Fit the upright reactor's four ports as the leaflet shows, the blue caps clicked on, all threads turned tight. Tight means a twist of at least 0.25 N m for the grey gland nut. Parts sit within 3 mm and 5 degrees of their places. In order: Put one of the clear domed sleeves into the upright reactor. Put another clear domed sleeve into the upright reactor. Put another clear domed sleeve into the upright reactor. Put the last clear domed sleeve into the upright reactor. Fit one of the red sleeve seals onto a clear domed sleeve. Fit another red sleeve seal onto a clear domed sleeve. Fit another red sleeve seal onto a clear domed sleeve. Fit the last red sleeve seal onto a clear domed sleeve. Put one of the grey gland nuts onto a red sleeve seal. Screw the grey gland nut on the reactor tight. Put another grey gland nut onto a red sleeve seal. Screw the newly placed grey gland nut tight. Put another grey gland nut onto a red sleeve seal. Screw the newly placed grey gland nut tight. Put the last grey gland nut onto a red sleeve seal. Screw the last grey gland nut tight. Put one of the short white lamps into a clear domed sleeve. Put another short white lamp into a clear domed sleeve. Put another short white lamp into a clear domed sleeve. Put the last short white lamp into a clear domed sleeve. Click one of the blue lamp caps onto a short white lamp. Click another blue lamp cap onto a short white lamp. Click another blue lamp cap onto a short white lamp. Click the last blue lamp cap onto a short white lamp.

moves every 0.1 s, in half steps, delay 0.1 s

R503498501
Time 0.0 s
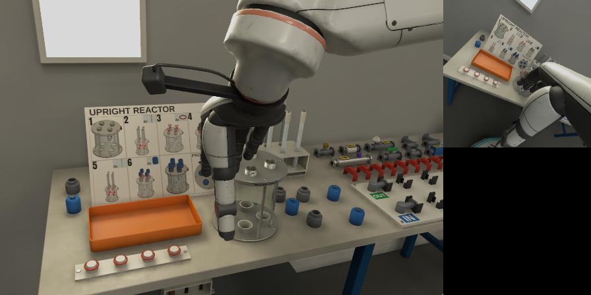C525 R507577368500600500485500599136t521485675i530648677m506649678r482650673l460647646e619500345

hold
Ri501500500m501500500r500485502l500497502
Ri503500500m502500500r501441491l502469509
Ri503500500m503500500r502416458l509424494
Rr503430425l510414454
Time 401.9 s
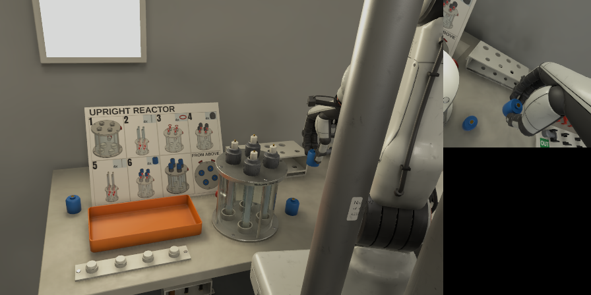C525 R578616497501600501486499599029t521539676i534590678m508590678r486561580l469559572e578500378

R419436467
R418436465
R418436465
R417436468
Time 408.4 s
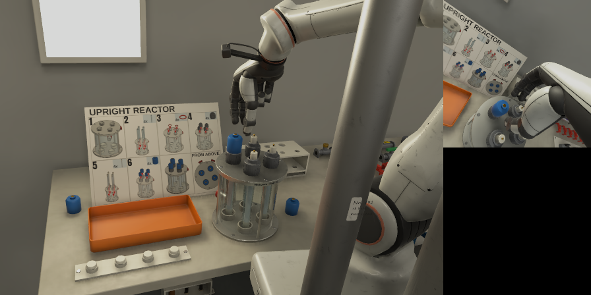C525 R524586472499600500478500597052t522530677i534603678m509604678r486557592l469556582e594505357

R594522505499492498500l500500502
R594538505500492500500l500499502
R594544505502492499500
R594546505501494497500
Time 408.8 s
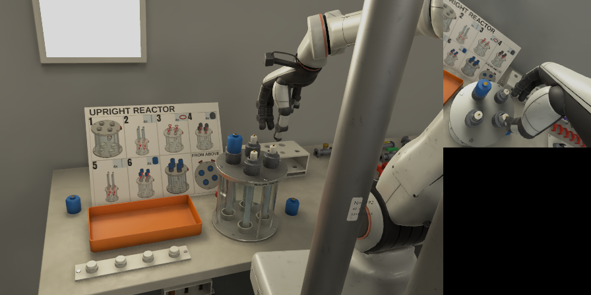C525 R547593473499600500470500595052t522530677i534603678m509604678r486557594l470555585e586508345

R592546506501494497500
R592546506499492498500
R594546505499492498500
R594546505500494496500
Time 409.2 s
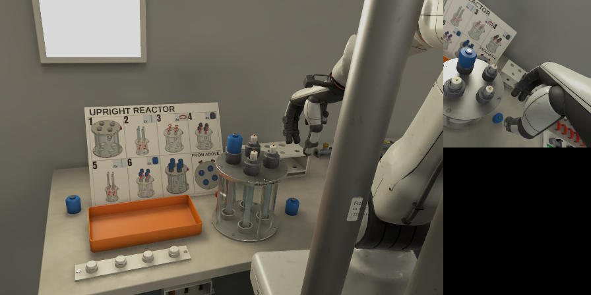C525 R567603474498600500465500594052t522530677i534603678m509604678r486557594l470555585e575506348

R594546505500494496500
R594546505501492497500
R593546503499492498500
R591546504498492496500
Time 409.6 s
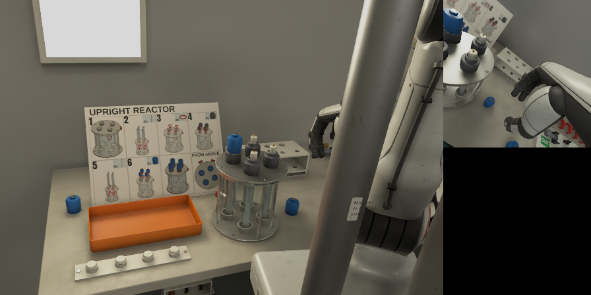C525 R588613475498600500460499592052t522530677i534603678m509604678r486557594l470555585e570502362

R589548505498492496500
R589552505501492497500
R580558505501492497500
R571570503498492496500
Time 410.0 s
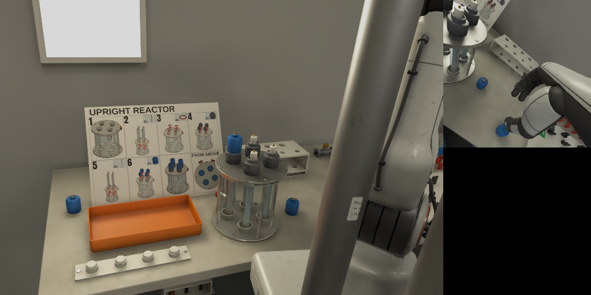C525 R607624476499600500454499589052t522530677i534603678m509604678r486557594l470555585e579500381

R552580501498492496500
R534582501501492497500
R515568499501494497500
R506546499501496497500
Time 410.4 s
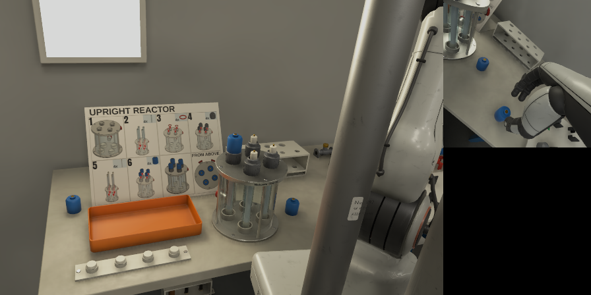C525 R615640477499600500450500587052t522530677i534603678m508604678r486557594l470555585e590502394

R499524498
hold
hold
hold
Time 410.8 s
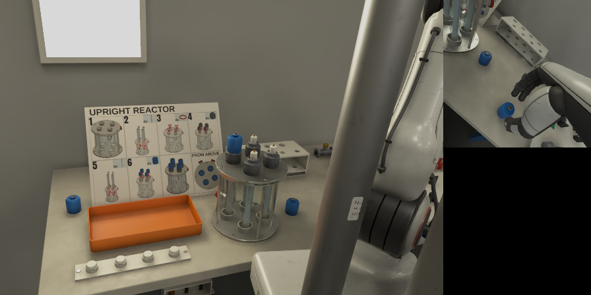C525 R616644477499600500449500586052t522530677i534603678m509604678r486557594l470555585e594503398

hold
hold
hold
R497498499
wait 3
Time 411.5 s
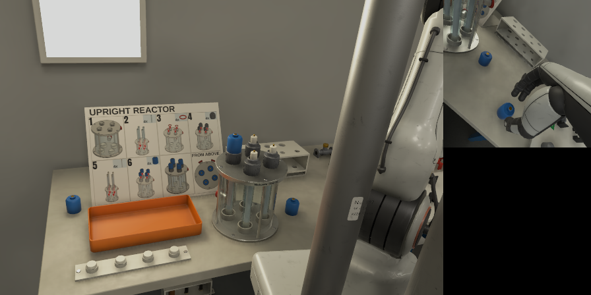C525 R615644477500600500449500586052t522530677i534603678m508604678r486557594l470555585e593503398

R500512500
R500526500
R498534501
R498534501
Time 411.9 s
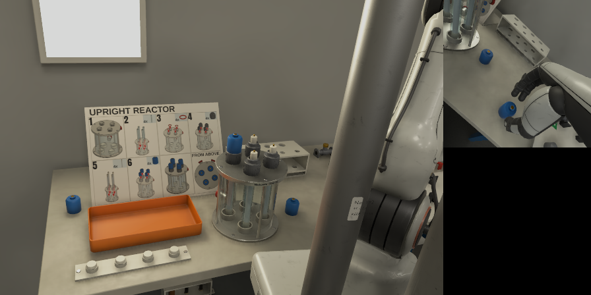C525 R615648477500600500449500586052t522530677i534603678m508604678r486557594l470555585e595504400

R499530498
R499524498
R499512498
hold
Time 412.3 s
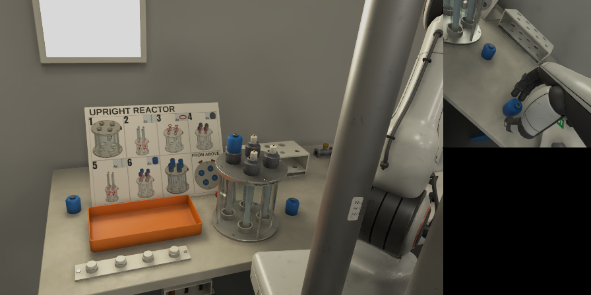C525 R615654477500600500449500586052t522530677i534603678m509604678r486557594l470555585e599506405

hold
R499500498t500503500i500496500m500497500
Rt500505500i500494500m500494500
Ri500494500
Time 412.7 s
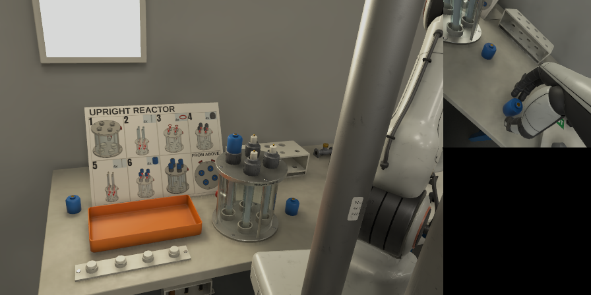C525 R615655477500600500449500586047t522533677i534600678m508601678r486557594l470555585e599506405

Rt500504500i500494500m500494500
Rt499504500i500494500m500494500
Ri500494500m500494500
Rt500504500i500494500m500494500
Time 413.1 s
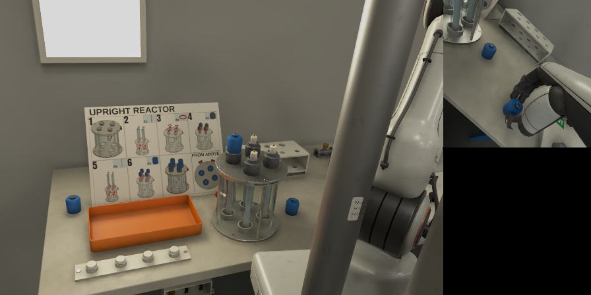C525 R615655477500600500449500586036t521537677i534593678m508594678r486557594l470555585e599506405

Rt500501500i500498500m500499500
Rt502517496i499493498m500493497r500500498l501501498
Rt503533490i498486495m500486494r500500496l501501496
Rt505543484i497479493m499480491r500500496
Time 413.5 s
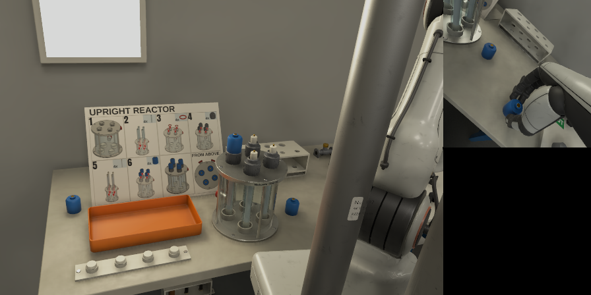C525 R615655477500600500449500586031t521539676i534591678m509592678r486557592l470556583e599506405

Ri497479492r500500496l501501496
Rt504542484i496478492m499479491r500500496l501501496
Rt503539486i496479493m500480492r500500496
Rt503532490i497483495m500483494r500501496l500501497
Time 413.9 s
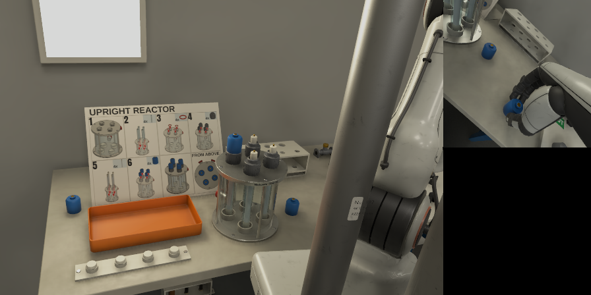C525 R615655477500600500449500586030t522540676i534591678m508591678r486557587l470557578e599506405

R500496500t502530491i498484495m500485494r500501496l500501497
R500478500500498500500r499501496l500501497
R500454500500494500500r499501496l500501497
R500428500500488500500t503532489i497483494m500484493
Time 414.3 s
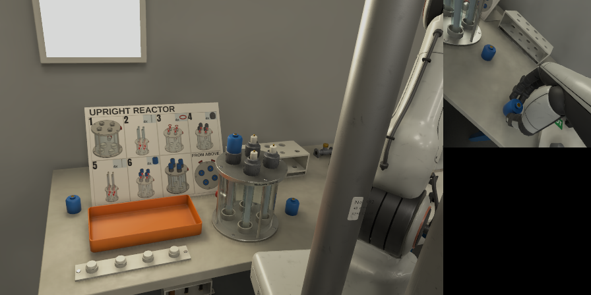C525 R615651477500600500448500585030t522539676i534591678m508591678r486558583l470558575e598506404

R500408500500484500500t503537487i496481494m500482492r500502498l500501498
R490396498498480501500t504540485i496479493m499480491
R478396495498476501500t504542484i496478493m499479491r500502499
R456404493498474501500r499502499
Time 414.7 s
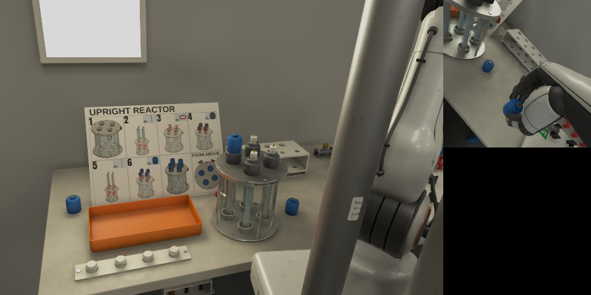C525 R613628476500600501435500576030t522540676i534591678m508591678r486560580l469559572e587501391

R437418489498476501500
R419430485498476501500
R411440482496476502500
R407442484497478504500
